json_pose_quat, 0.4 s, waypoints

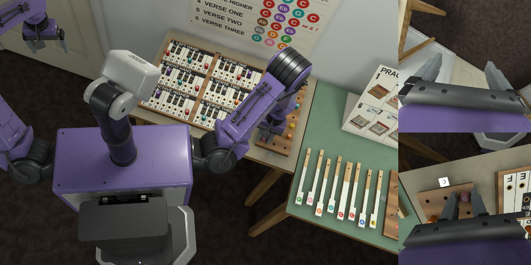R 241 -489 42, -19 8 -98, 41 91 0, 29. L 521 271 254, 0 0 -100, 0 100 0, 94. Base. Camera -269 -92 1290, 40 -11 -91, -8 -99 8
{"right": {"position": [0.241, -0.489, 0.042], "rotation": [0.104, -0.210, -0.972, -0.021], "gripper": 0.029}, "left": {"position": [0.521, 0.271, 0.254], "rotation": [0.001, 0.000, 1.000, 0.000], "gripper": 0.094}, "base": [0.000, 0.000, 0.000]}

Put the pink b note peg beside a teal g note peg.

{"right": {"position": [0.241, -0.489, 0.045], "rotation": [0.103, -0.206, -0.973, -0.024], "gripper": 0.008}}
